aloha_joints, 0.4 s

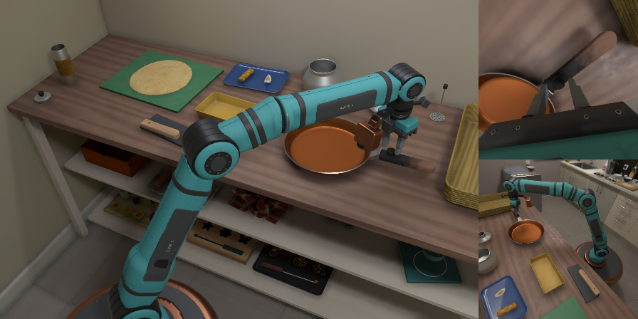R joints 20 26 66 0 88 167, 863 -293 90, 0 0 -100, -13 -99 0, 40. Camera -132 -831 1034, 45 58 -67, 75 -66 -7
[0.351, 0.452, 1.158, 0.000, 1.529, 2.921, 0.36]

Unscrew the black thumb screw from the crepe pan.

[0.351, 0.453, 1.181, 0.001, 1.507, 2.926, 0.36]
